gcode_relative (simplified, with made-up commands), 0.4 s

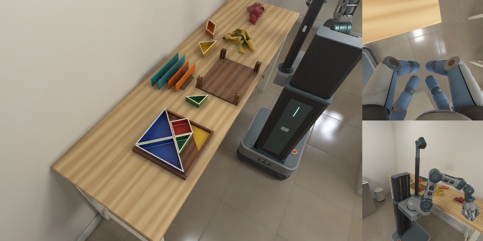R 582 183 138, 34 1 -94, 47 -87 17, 23, tips 0 -21 157, 22 0 158, 0 21 158, -22 0 158. Base. Camera -1324 142 963, 52 30 -80, 52 -85 2

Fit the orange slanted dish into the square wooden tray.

G91 G1 X-49.7 Y212.9 Z-6.8 A1.8 B-0.4 C23.3 S23.1
